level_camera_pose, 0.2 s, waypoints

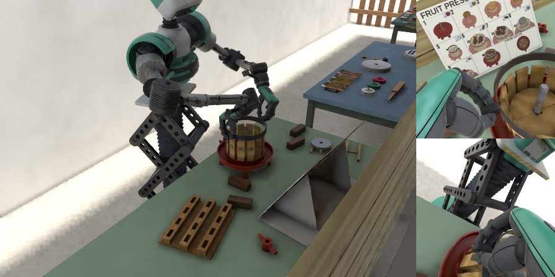R 57 746 1257, 1 100 4, -67 -2 74, 9, tips 15 33 125, 25 56 126, 6 57 125, -10 43 56, -22 42 51. L 212 743 1393, -26 93 -26, -66 2 75, 9, tips 15 -33 124, 22 -57 125, 6 -56 125, -10 -43 55, -22 -42 51. Base. Camera 1695, -2 52 86, 100 3 0
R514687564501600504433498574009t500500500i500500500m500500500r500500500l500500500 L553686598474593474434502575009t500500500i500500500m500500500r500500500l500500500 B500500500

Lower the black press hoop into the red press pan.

R514686564501600504433498574000t507534485i495481491m499488494r500499500 L553686598474593474434502575000t503472488i498514494m499514493r499500500
